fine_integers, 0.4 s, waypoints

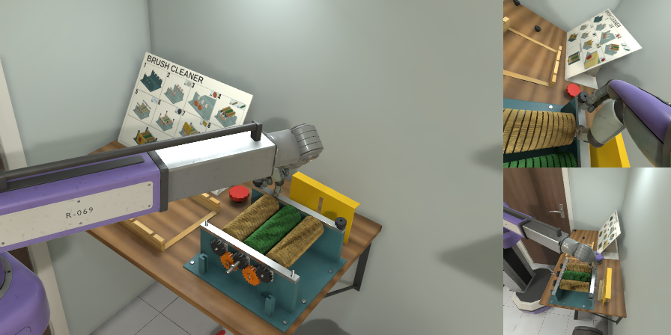R 738 -155 136, 0 0 -100, 51 86 0, 31, tips 13 24 122, 23 67 122, 6 72 123, -9 31 79, -18 32 70. Base. Camera -146 -721 955, 66 47 -59, 61 -79 5
73792,-15484,13625,-8223,-30320,-48,3101,1279,2366,12177,2299,6736,12228,646,7197,12284,-863,3149,7864,-1797,3187,7025,0,0,0

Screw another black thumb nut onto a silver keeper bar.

70662,-12212,13625,-8207,-30324,46,3545,1616,2286,12173,2347,7379,12297,643,7231,12281,-867,3134,7810,-1773,3264,7017,58,-9,2
